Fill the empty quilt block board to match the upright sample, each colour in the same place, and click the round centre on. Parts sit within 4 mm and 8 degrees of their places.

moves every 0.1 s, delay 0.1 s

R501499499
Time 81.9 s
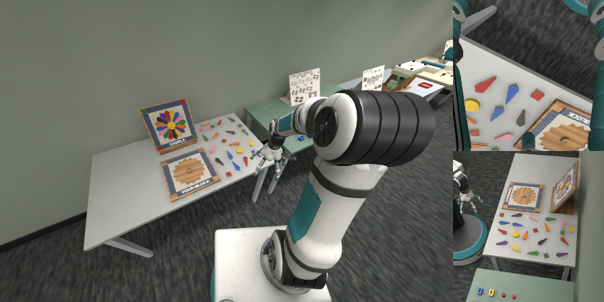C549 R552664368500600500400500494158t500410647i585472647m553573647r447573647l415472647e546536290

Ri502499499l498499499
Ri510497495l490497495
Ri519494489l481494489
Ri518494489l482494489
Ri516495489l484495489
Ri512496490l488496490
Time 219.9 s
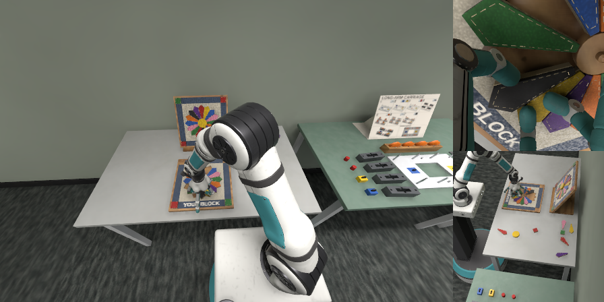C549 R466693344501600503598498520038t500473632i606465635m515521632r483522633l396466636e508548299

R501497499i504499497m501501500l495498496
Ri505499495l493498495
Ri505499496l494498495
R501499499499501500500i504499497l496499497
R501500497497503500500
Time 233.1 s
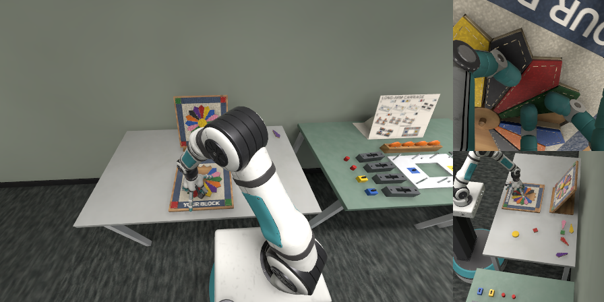C549 R458694346501600501410501543033t500474633i604466636m515520633r487519632l396466636e503552301

R501495499t500499500i501500500r499502500
Ri504499497r498502500l496498496
Ri506498495l493498494
Ri506498495r499501500l492498493
Ri505498495
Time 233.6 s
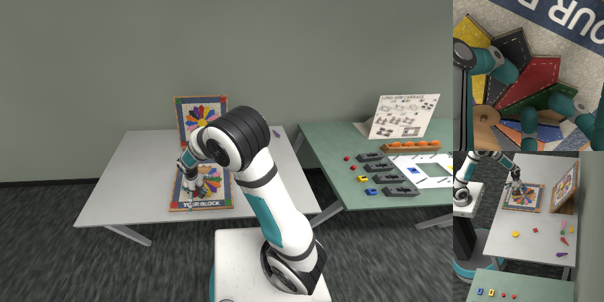C549 R458693345501600501410501543041t500471633i608465633m517523633r484523632l393465634e504551301

Ri503499497l496499497
R501498500
Ri504499496
R502498499i504499496
hold
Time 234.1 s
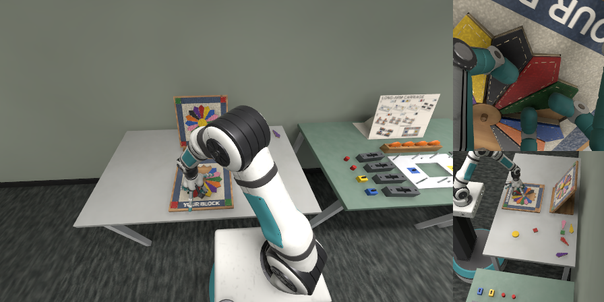C549 R458692346501600501410501543041t500471633i610464632m517523633r484523632l387464629e504551301

R501499499i504499496
hold
R504495501t500498499i504499496m501502500r498502500
R509489505500501500500
R519484512500503500500
R532483520500505500500t500499500m501501500
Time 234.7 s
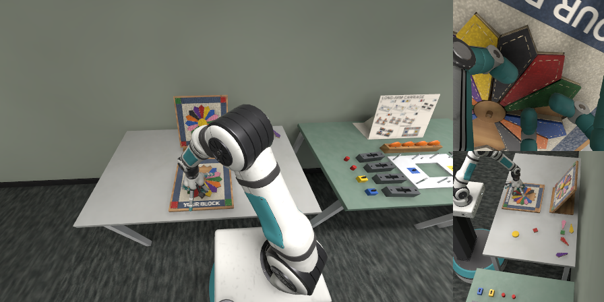C549 R459690347501600501410501544043t500470632i611464631m517524633r483524632l387464629e506550300

R542486527500507500500
R550493531500508500500
R554497534500509500500
R555499535500509500500
R555499535501509500500
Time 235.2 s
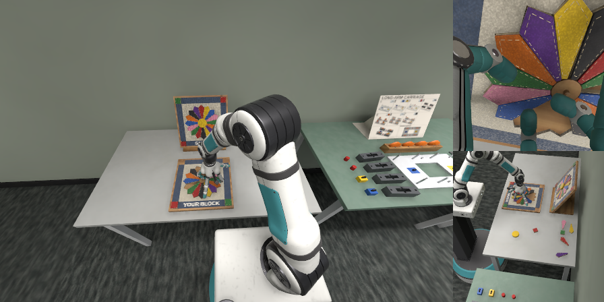C549 R481685361500600500416500555046t500469632i611464631m518525633r482525633l387464629e518546304

R554499535501509500500
R554499535501509499500
R554499535500509499500
R555499535500509500500
R555499535501509500500
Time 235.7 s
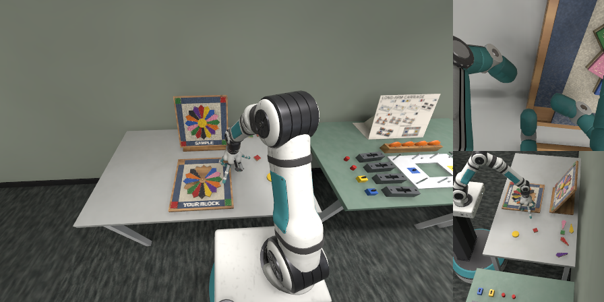C549 R510685381500600500426500568046t500469632i611464631m518525633r482525633l387464629e529549313

R554500535501508499500
R554501535500508499500
R551504533500508500500
R546508530501508500500
R536510523501506499500
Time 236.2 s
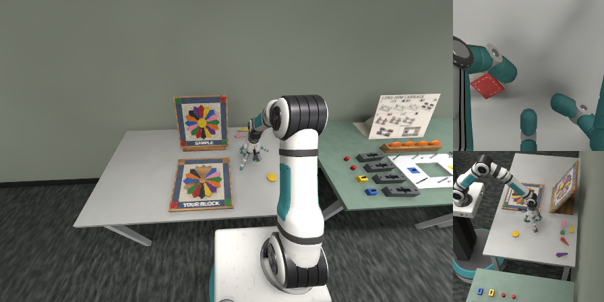C549 R540687401499600500439500579046t500469632i611464631m518525633r482525633l387464629e543558325

R524510515501504499500
R512506507
R505502502
R501499500500500500500
R500499499
